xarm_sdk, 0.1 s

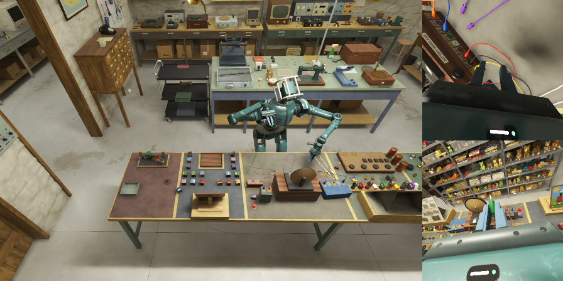R 375 -293 1346, 95 -10 -31, -13 -99 -7, 11. L 498 110 920, 31 -47 -83, -17 83 -53, 31. Base. Camera 1551 -1059 2500, -69 16 -71, 25 97 -2
right.set_servo_cartesian([375.3, -293.4, 1345.8, -167.6, -71.7, -19.0])
right.set_gripper_position(89)
left.set_servo_cartesian([498.5, 109.8, 920.5, -147.3, 10.1, -161.9])
left.set_gripper_position(243)
base.move(0.0, 0.0, 0.0)

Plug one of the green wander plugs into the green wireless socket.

right.set_servo_cartesian([367.7, -269.1, 1404.3, -170.8, -79.5, -11.4])
right.set_gripper_position(0)
left.set_servo_cartesian([486.1, 86.4, 920.5, -147.8, 11.6, -168.5])
base.move(-0.1, 0.0, 0.0)
